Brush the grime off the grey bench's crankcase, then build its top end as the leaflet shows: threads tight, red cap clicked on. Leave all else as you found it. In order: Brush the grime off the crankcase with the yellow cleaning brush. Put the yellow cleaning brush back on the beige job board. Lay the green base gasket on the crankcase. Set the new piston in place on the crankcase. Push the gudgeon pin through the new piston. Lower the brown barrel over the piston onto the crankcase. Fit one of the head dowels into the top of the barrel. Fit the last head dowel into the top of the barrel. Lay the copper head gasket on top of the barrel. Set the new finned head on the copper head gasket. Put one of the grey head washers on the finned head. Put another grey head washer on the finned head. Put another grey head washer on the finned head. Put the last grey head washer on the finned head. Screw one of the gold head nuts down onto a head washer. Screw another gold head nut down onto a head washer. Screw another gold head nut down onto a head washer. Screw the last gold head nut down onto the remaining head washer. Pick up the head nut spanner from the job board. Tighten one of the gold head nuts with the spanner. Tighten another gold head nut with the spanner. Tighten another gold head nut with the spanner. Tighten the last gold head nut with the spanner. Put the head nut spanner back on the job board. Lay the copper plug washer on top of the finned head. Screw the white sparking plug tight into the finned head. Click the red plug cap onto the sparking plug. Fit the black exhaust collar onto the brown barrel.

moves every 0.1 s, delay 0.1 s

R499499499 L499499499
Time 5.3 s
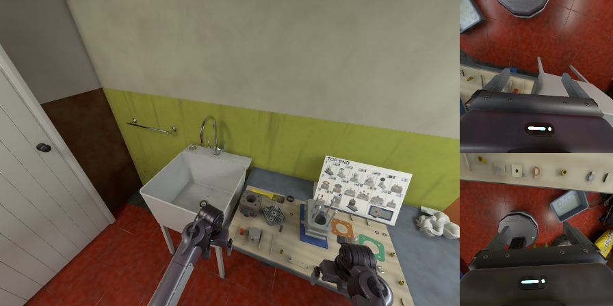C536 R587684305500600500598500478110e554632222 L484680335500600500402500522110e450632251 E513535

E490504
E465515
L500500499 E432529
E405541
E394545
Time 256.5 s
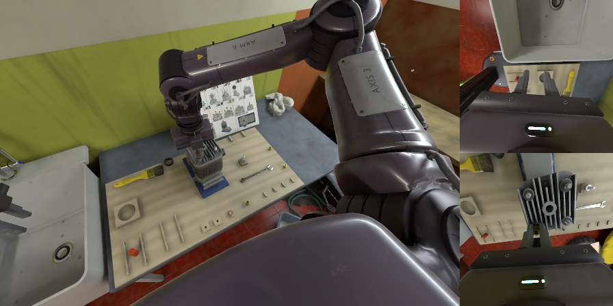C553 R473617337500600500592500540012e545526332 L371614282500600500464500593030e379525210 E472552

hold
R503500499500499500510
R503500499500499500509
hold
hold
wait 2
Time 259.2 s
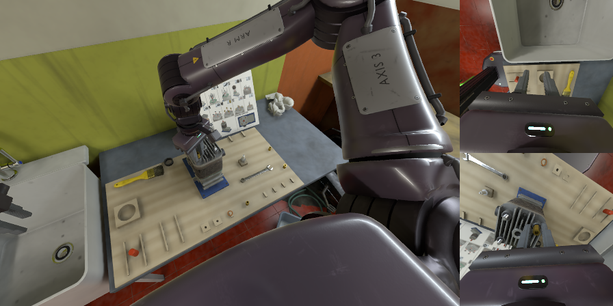C553 R473618337501600500457501410021e540515326 L371614282500600500464500593030e378525210 E472552

R501499500499444500500e499502501
R501500499499443500500
R502500499500443500500e499503502
R501499499500443501500
R502500499500456500479e498501500
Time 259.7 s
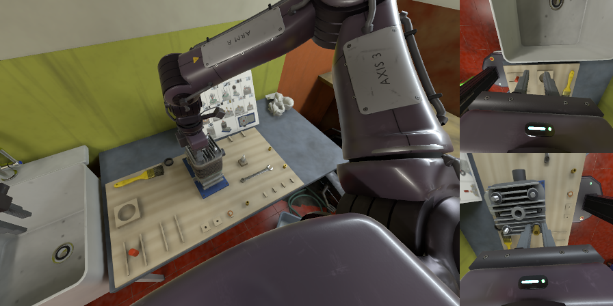C553 R473618337500600500568500427021e541514326 L371614282500600500464500593030e378525210 E472552

R502499500500479500500
hold
hold
hold
hold
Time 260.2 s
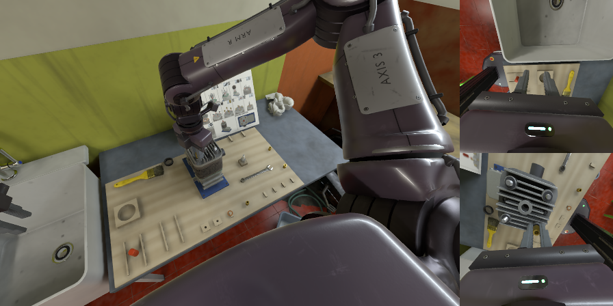C553 R473617337500600500581500441012e541514326 L371614282500600500464500593030e379525210 E472552

R502500499500513500500
R502500499500536500500
R501500499500552500500
R501500499500556500500
R501500499500557500500
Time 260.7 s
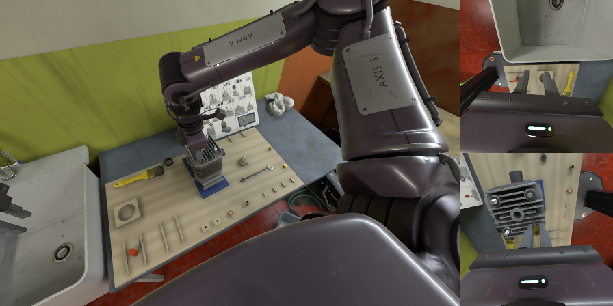C553 R473617337500600500525500403012e542519329 L371614282500600500464500593030e378525210 E472552

R501500500500557500500e500511505
R501500500500557500500
R501500500500557500500
R501500500500557500500e498505502
R501500501500557500500e497500500
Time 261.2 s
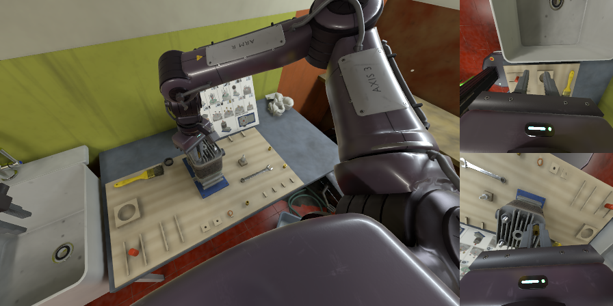C553 R473618337500600500425500434012e544525331 L370614282500600500464500593030e378525210 E472552

R502500501500556500500e498503501
R502500501500556500500e497500500
R502500501500557500500
R502500501500557500500e497501500
R502500501500557500500e497499499
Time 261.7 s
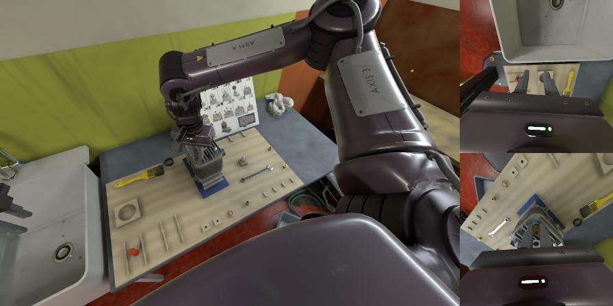C553 R473618337500600500406500535012e544525332 L371614282500600500464500593030e379525210 E472552

R503500501500557500500e497499499
R503500501500557500500e498500500
R503500501500557500500e498500500
R503500500500557500500e498500500
R503500500500557500500
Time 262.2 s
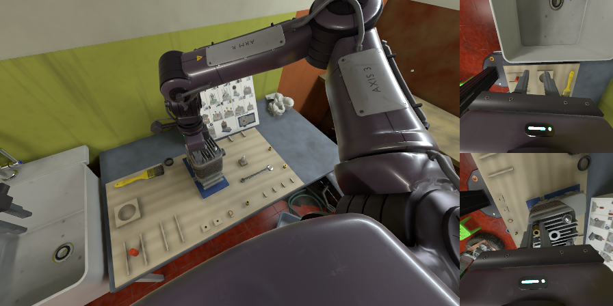C553 R473618337500600500489500599012e544525332 L371614282500600500464500593030e379525210 E472552

R503500500500556500500e498500500
R503500500500557500500
R503500499500557500500e499506502
R503500499500557500500
R503500499500543500500
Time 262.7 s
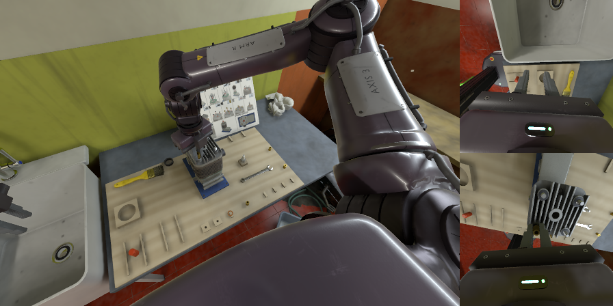C553 R473618337500600500576500565012e544526332 L371614282500600500464500593030e379525210 E472552

R503500499500520500500
hold
hold
hold
R503500499500500500510
R503500499500500500509
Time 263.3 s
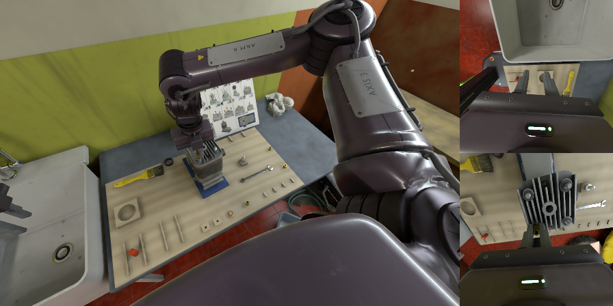C553 R473618337500600500592500539012e545529333 L371614281500600500464500593030e379525210 E472552

R503500499500499500500
hold
hold
R501499499
R500499499500487500500
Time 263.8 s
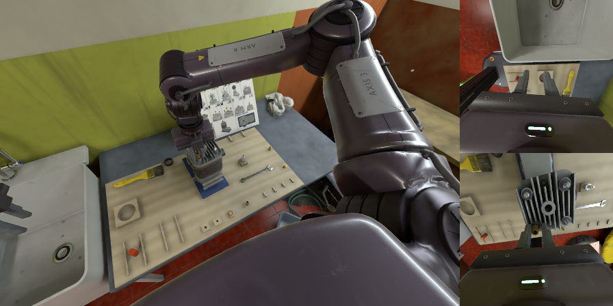C553 R473618337500600500592500540021e545529333 L371614282500600500464500593030e378525210 E472552

R500499499500464500500e496492497
R501499499500448500500
R502499499500443500500e496489496
R502500499500443500500
R502500500500443500500e495488495
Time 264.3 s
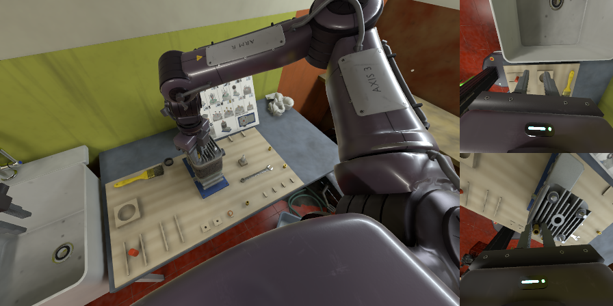C553 R473618337500600500525500597021e543524331 L371614282500600500464500593030e378525210 E472552

R502499500500443500500
R501499500500444500500
R501500499500444500500e493489494
R502499499500443500500
R502499500500443500500
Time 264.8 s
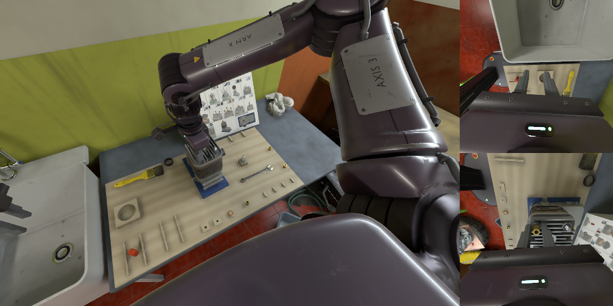C553 R473618337500600500433500574021e542518328 L371614282500600500464500593030e378525210 E472552

R502499499500443500500
R502499500500443501500e497498499
R501500499500443500500e499503502
R501500500500444500500
R501499500500444500500e498501500
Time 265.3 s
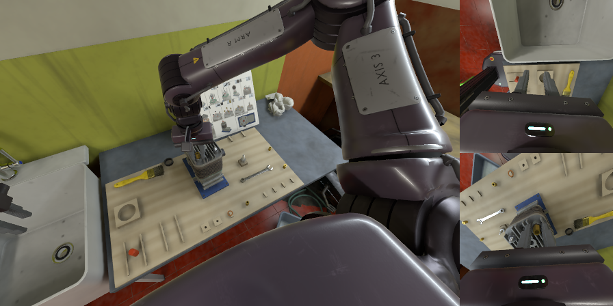C553 R473618337500600500403501475021e540515327 L371614282500600500464500593030e378525210 E472552

R502499499500443500500e499504502
R502500499500443500500
R502500499500443500500e498500500
R501499499500443500500e498502501
R501499500499444500500e499503502
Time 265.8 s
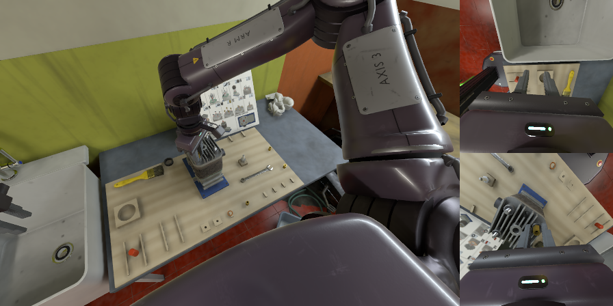C553 R473618337500600500488501401021e540515326 L371614282500600500464500593030e378525210 E472552

R501499500500443500500
R502500499500443500500e499502501
R502499499500443500500
R502500500500456500479e498501500
R501499500500480500500
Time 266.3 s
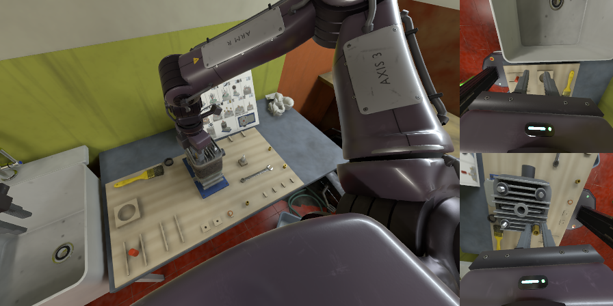C553 R473618337500600501578500438021e540514326 L371614282500600500464500593030e378525210 E472552

hold
hold
hold
hold
R502500499500512500500
R502500499500534500500
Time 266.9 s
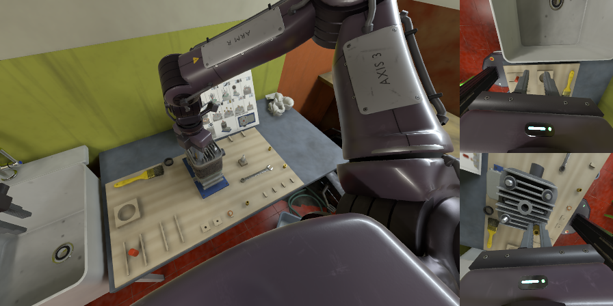C553 R473618337500600501576500435012e541515327 L371614282500600500464500593030e378525210 E472552

R502500499500550500500
R502500499500554501500
R501500499500554501500
R501500500500555500500
R501500500500555500500e500511505
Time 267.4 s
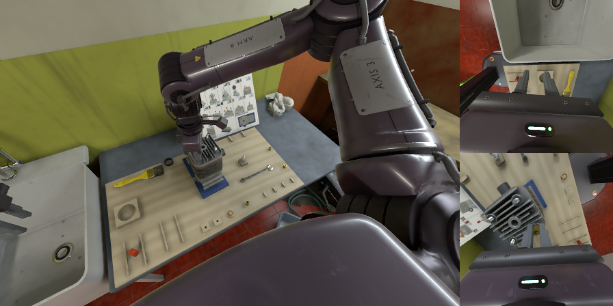C553 R473618337501600500496500400012e543521330 L371614282500600500464500593030e378525210 E472552

R501500500500555500500
R501500500500554500500e500505502
R502500500500554500500e498500500
R502500500501555500500
R502500501501555500500e498500500
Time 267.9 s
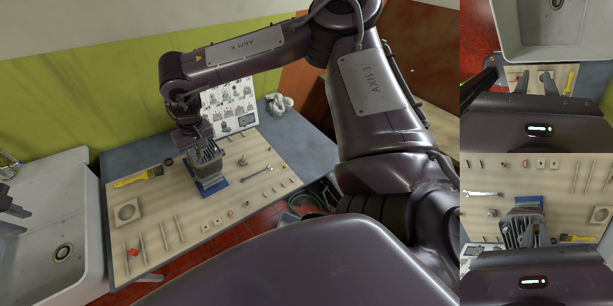C553 R473618337500600500407500464012e544526332 L371614282500600500464500593030e379525210 E472552

R502500501500554500500
R502500501500555500500e498502500
R502500501500555500500e497498499
R502500501500554500500
R503500501500554500500e497498499
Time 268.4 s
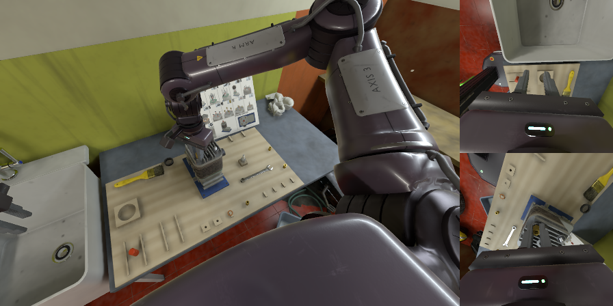C552 R473618337500600500422500562012e544526332 L371614282500600500464500593030e379525210 E472552

R503500500500555499500
R503500500500555499500e497500500
R503500500500555500500e498500500
R503500500500556500500e497500500
R503500500500556499500e496500500
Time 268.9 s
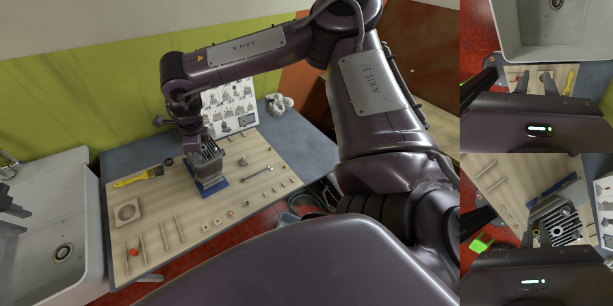C553 R473618337499600500514500599013e544525332 L371614282500600500464500593030e379525210 E472552

R502500500500543499500
R501500500499521500500
hold
hold
hold
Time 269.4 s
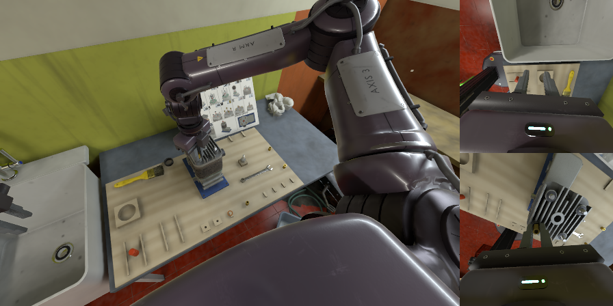C553 R473618337500600500551500586014e544526332 L371614282500600500464500593030e378525210 E472552

R502500500
hold
hold
hold
R501500500500500500510
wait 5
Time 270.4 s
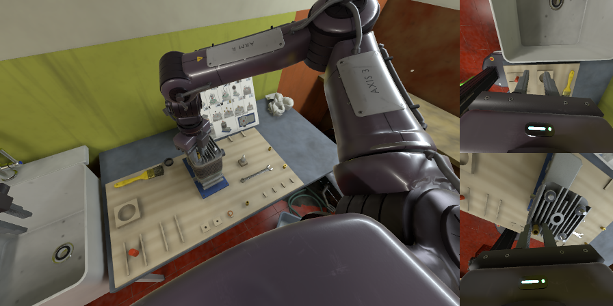C553 R473619337500600500551500586024e544526332 L371614282500600500464500593030e378525210 E472552

R502496498
R501491499e498490496
R502485500500498500503e498483493
R504478499500492500500e502483493
R506478497500483500500e505486494
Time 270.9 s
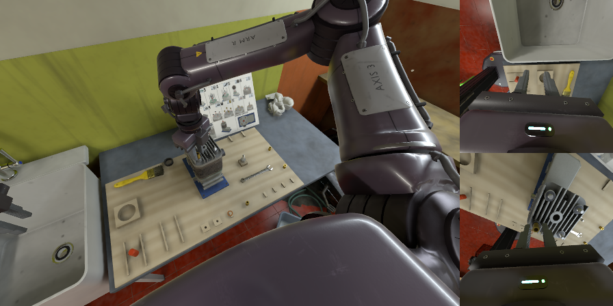C553 R473613337500600500549500587024e545520329 L371614281500600500464500593030e378525210 E472552

R508486497500469500500e504488495
R508493497500458500500e503490495
R508496497500455500500e503491495
R509497497500454500500e504491495
R510497496500454500500e504490495
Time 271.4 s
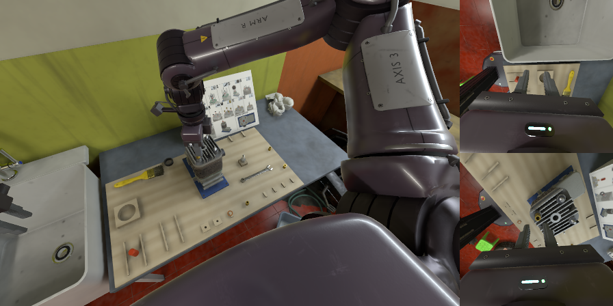C553 R476608336500600500491500600027e547515327 L371614282500600500464500593030e378525210 E472552

R510498496500454500500e504490494
R510497496500455501500e504491494
R510497496500455500500e504491494
R510497496500454500500e503491494
R509498496500454500500e505496497
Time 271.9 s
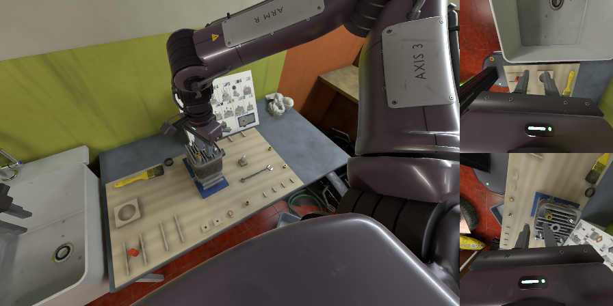C553 R481607334500600500413500549027e551508323 L371614282500600500464500593030e378525210 E472552

R509497496500455500500e507501500
R510497496500454500500e506499499
R510497497500454500500e507501501
R509498496500454500500e506502501
R509499496500454500500e505500499
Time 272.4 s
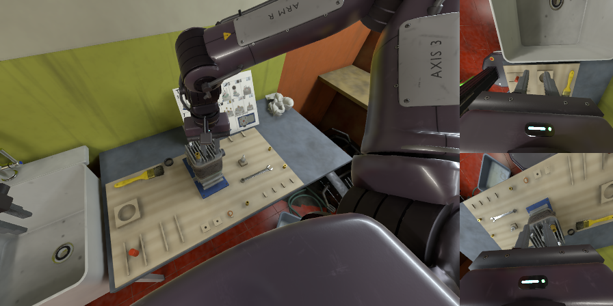C553 R486606332500600500407500464027e556509322 L370615282500600500464500593030e378526210 E472552

R509499497500455500500e506503501
R508499497500455500500
R508500496499454500500
R509500496500454500500e506504501
R508500497500454500500
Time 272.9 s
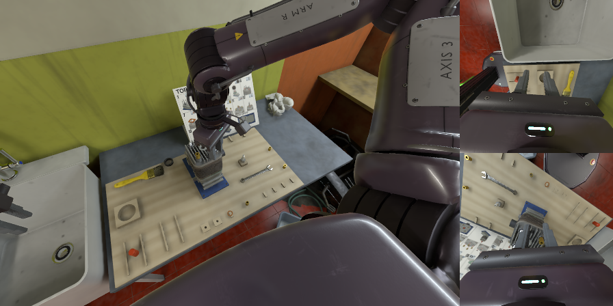C553 R490605330500600500469500405027e561509322 L370615282500600500464500593030e378525210 E472552

R508501497500454500500
R508502497500455500500e505504502
R509504496500457500500e506507503
R513512494500465500500e508508503
R521530491500482500500e513522510
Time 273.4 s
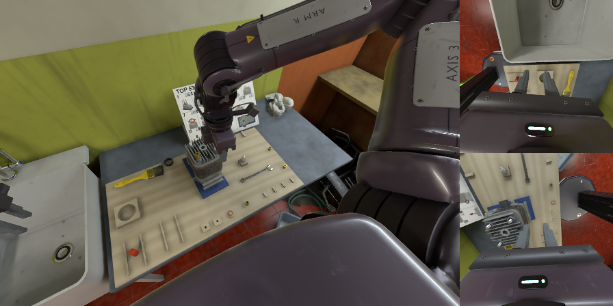C553 R494607329500600501550501414027e565511322 L370614282500600500464500593030e378525210 E472552

R526546489e516537517
R525553490e511539516
R522555492e510542514
R520556492e511548512
R520556491500500500500e514552508
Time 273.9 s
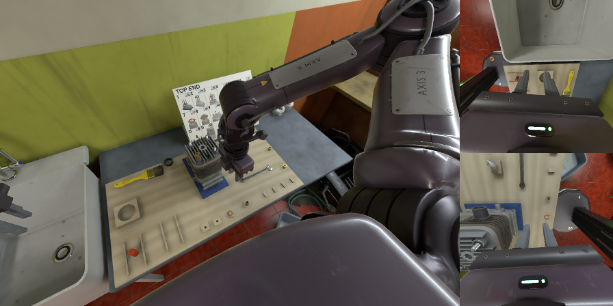C553 R506634324500600500558500419027e572534330 L370614282500600500464500593030e378525210 E472552

R520555491e515551503
R520553491e511541499 Le500500504
R518547492e508531498
R514537494e507525497
R509524496e506518497
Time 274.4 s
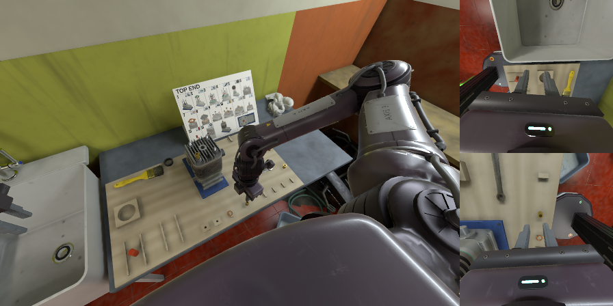C553 R516663320501600500558500419027e578555330 L370614282500600500464500593030e378526210 E472552

R505514497e502509499
R502505498
hold
hold
hold
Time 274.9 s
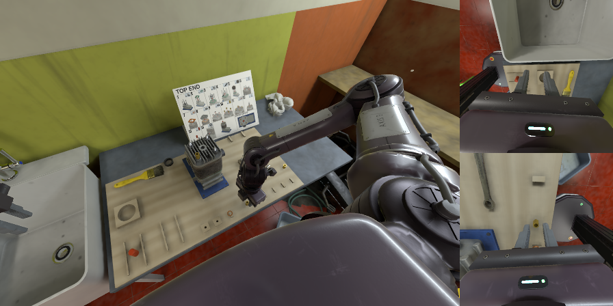C553 R518668319500600500558500419027e579558329 L370615282500600500464500593030e378526210 E472552

hold
hold
R500499499
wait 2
R500504500500501501500
R500508500
R501512500500501500500
R501514500
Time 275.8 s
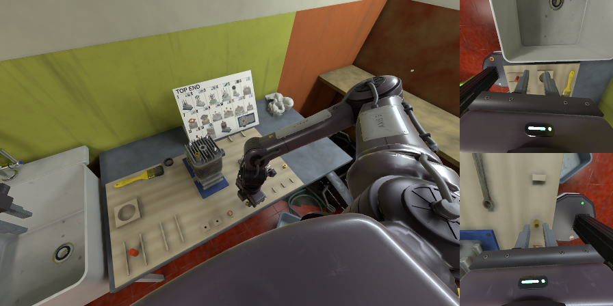C553 R518671319500600500557500418027e578559330 L370614282500600500464500593030e378526210 E472552

R501513500
R501509499
R501504499
R501501499
hold
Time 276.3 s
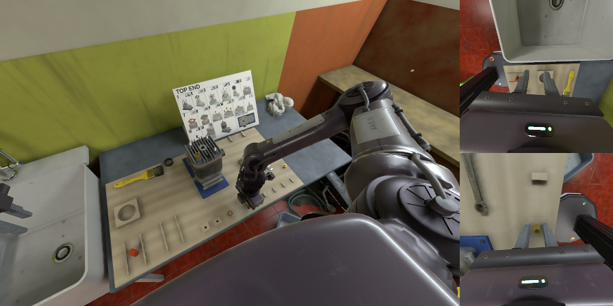C553 R518676319500600500557500418027e577561330 L370614282500600500464500593030e378526210 E472552

hold
R501499499500500500473
hold
hold
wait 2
R500500500
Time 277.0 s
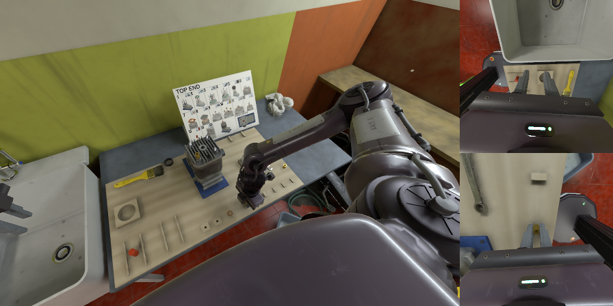C553 R518676319500600500557500418012e577561330 L370614282500600500464500593030e378526210 E472552

hold
hold
R501500499
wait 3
R501494499
R501486499
R498475501500498500500
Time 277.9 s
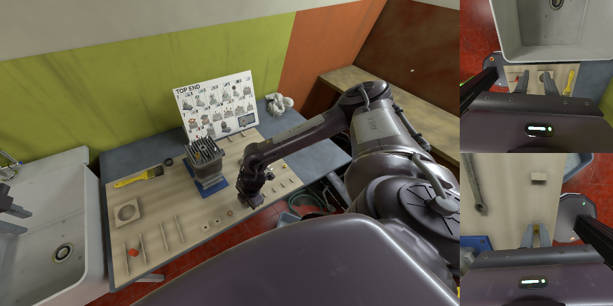C553 R518675319500600500557500418012e577561330 L370615282500600500464500593030e378526210 E472552

R496464504500496500500
R492454508500492500500
R488448510500488500500e498475502
R487445511500487500500e494472502
R486444512500487500500
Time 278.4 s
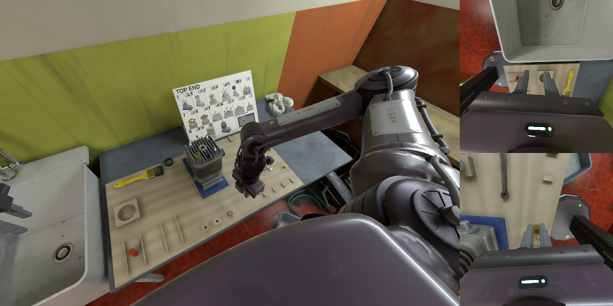C553 R513651323499600500568501427012e580548329 L370615282500600500464500593030e378525210 E472552

R487445511500487499500e493474501
R487446511500487499500e489462499
R486446512500486500500e486454495
R484447514500486500500e484456493
R476455520500486500500e475459495
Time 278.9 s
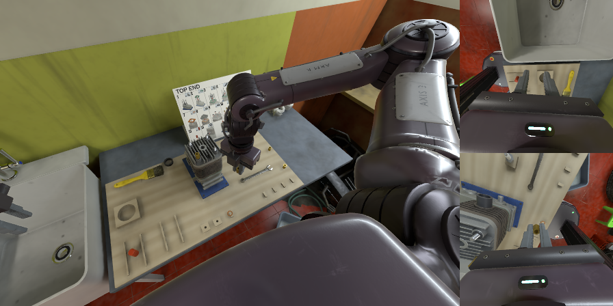C553 R506623329499600500583501445012e577532328 L370614282500600500464500593030e378525210 E472552

R470465527500485500500e466467498
R468479528500487500500e463481502
R470492525500490500500
R479498519501493500500
R489499511501496501500
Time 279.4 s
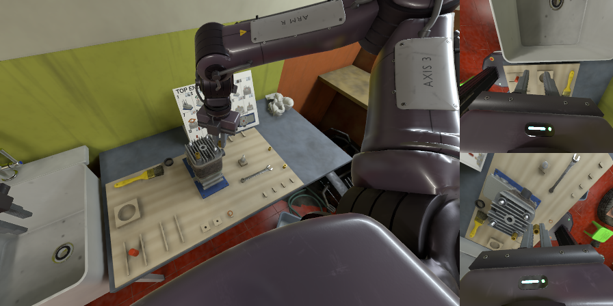C553 R489607343500600500595500468012e558517327 L371615282500600500464500593030e378526210 E472552

R497499504
hold
R501500499500500500500
hold
hold
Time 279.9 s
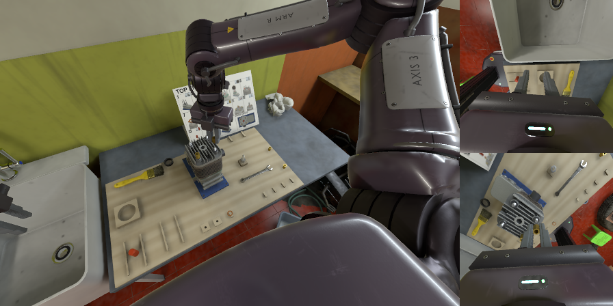C553 R487607346500600500596501471012e557517328 L370614282500600500464500593030e378526210 E472552

hold
hold
R503499499
R503499499
hold
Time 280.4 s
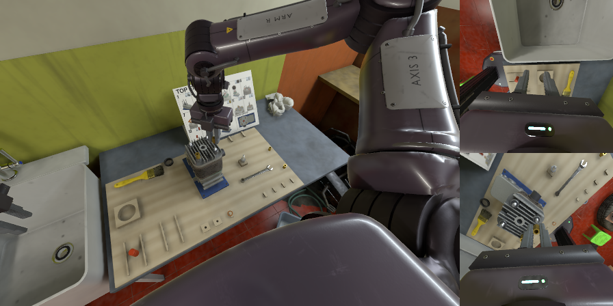C553 R487607346500600500596500471012e557517327 L371614282500600500464500593030e378526210 E472552

hold
R501506500
R501512500
R501514499500499500500
R501513499
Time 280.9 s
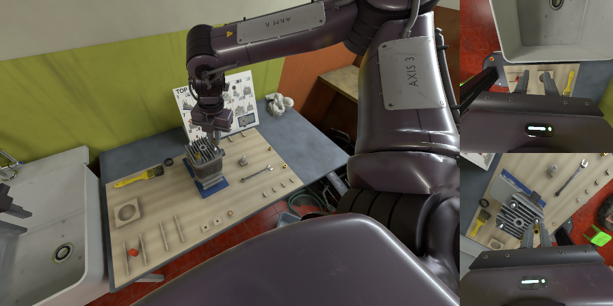C553 R487611346500600500596500471012e556519328 L370614282500600500464500593030e378526210 E472552

hold
R501502499
hold
R502499499
R502499500
R501501500
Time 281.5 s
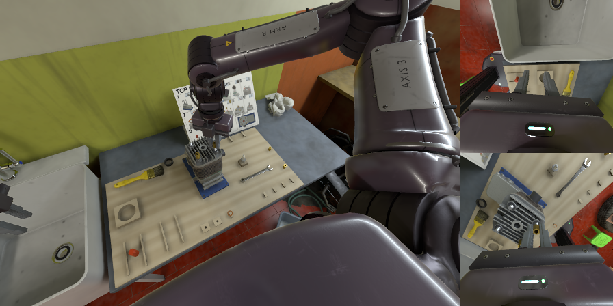C553 R487614346500600500596500472012e556520329 L371614282500600500464500593030e378526210 E472552

R501503500
R502504500
R502504499
R501504500
R501504500
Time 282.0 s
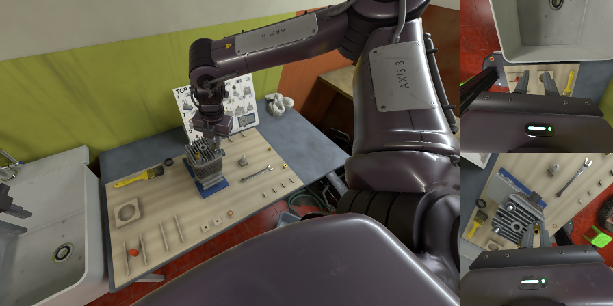C553 R487616346500600500596500472012e556521330 L370614282500600500464500593030e378526210 E472552

R501504500
R501504500
R501500500
hold
hold
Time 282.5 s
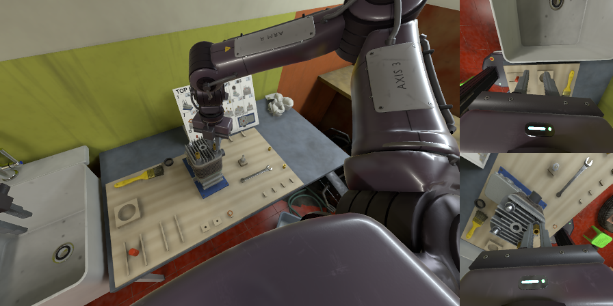C553 R487617346500600500596500472012e555521330 L370615282500600500464500593030e378526210 E472552

hold
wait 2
R502500500500504500500
R502500500500523500500
R502501500500544500500
R502501500500553500500
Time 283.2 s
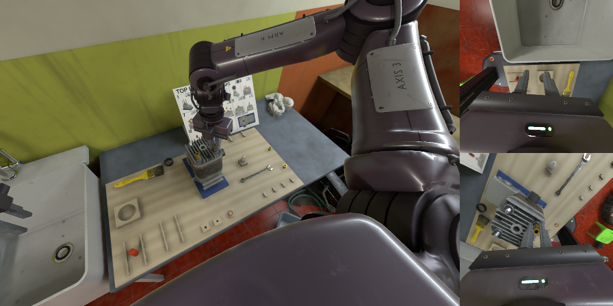C553 R487617346500600500586500449012e556524331 L370615282500600500464500593030e378526210 E472552

R502501501501555500500
R502501501501555500500e497502501
R502501501500554500500e496496499
R502501501500554500500
R502501501501555500500e497499500
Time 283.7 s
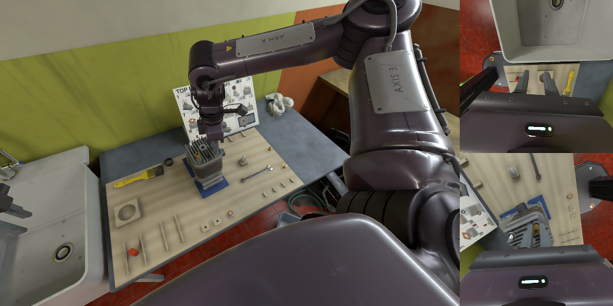C552 R487617346500600500499500400012e557526332 L370614282500600500464500593030e378526211 E472552

R502501501501555500500
R502501501500554500500e497502501
R502501501500555500500e496498500
R502501501500555500500
R502501501500555500500e496502501
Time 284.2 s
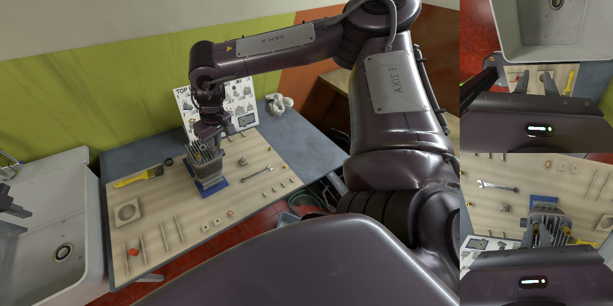C552 R487617346500600500413500451012e557526332 L370615282500600500464500593030e378526211 E472552

R502501501500555499500e496499500
R502501501500554500500
R502501501500554500500e497499500
R502501501500555500500
R502501501500555500500e497502501
